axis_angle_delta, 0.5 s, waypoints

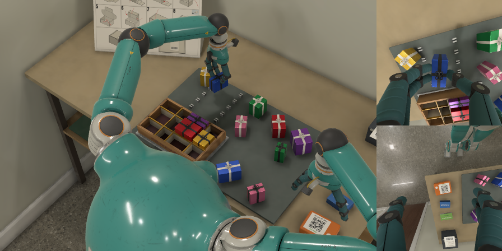R 301 -251 279, 0 0 -100, 0 100 0, 126, tips 0 -75 146, 12 74 147, -12 74 147. L 566 351 122, -1 1 -100, -21 -98 0, 25, tips 0 21 145, 12 -21 146, -12 -21 146. Base. Camera -485 -653 1620, 42 48 -77, 70 -72 -6

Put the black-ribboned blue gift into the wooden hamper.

right position: 0.1 0.0 0.0; rotation: -0.46 -0.89 -0.02 0.3; index: 0.0 0.0 0.0; middle: 0.0 0.0 0.0
left position: -6.0 2.6 0.9; rotation: -0.01 0.07 1.00 41.8; gripper: 1.0; thumb: 0.0 -1.2 -0.4; index: 0.0 0.9 -0.3; middle: 0.0 0.9 -0.3
base: 0.0 0.0 0.0
